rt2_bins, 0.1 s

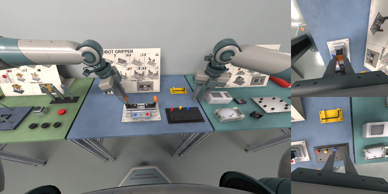R 472 -314 117, 0 0 -100, -26 -96 0, 33. L 481 83 131, -1 -31 -95, 100 -3 0, 26. Base. Camera 134 -6 523, 67 -4 -74, -6 -100 0

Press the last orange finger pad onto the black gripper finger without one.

0 128 128 128 128 128 128 190 128 128 128 128 128 128 255 128 128 128
